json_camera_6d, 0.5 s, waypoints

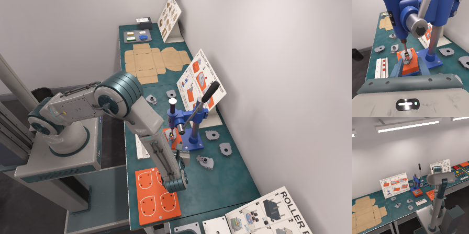R -1 124 840, 0 -43 90, 100 6 3, 38. Camera 888, 2 -64 -77
{"arm": {"position": [-0.001, 0.124, 0.840], "rotation": [0.067, -0.901, -0.428, 0.998, 0.059, 0.032], "gripper": 0.038}}

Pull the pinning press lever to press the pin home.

{"arm": {"position": [0.053, 0.072, 0.720], "rotation": [0.113, -0.869, -0.482, 0.994, 0.095, 0.061], "gripper": 0.049}}
